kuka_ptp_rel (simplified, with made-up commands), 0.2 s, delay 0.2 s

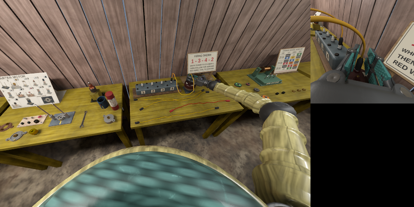R joints 76 38 77 58 24 -47 58, 1013 -183 937, 44 90 -3, 90 -44 1, 25. Torso joints 705. Base. Camera 127 11 1549, 63 10 -77, 16 -99 0

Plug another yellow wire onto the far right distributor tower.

PTP_REL {A1 1.08, A2 1.31, A3 -1.34, A4 0.99, A5 -1.22, A6 -0.74, A7 0.42}
